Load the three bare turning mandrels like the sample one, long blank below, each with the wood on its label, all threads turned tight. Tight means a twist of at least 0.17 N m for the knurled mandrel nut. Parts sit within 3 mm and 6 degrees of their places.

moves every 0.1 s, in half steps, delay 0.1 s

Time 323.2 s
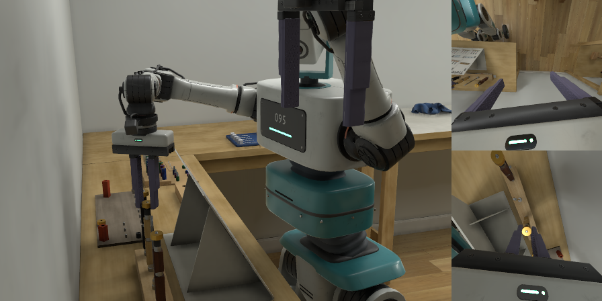C514 R449601531500600500403500523024e448542605 L525526416500600500542500409128e542494480

R500500500500500500500
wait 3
R500500500500546500500
R500500500500590500500e503488499
R500500500500606500500
R500500500500608500500e504486502
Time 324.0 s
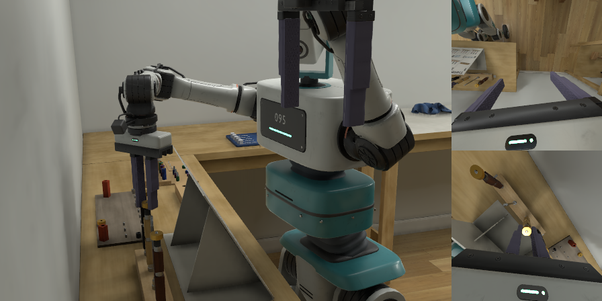C514 R449601531500600500428500570024e449541605 L525526416500600500542500409128e542494480

R500500500500608500500
R500500500500608500500e504484500
R501500498500608500500
R501500498500608500500
R501500498500608500500e504484500
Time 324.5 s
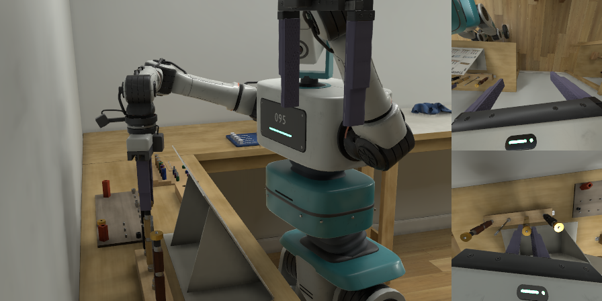C514 R449601531500600500522500598024e450537606 L525526416500600500542500409128e542494480

R501500498500608500500
R501500498500608500500e506482501
R501500498500608500500
R501500498500608500500e507480499
R499500497500608500500
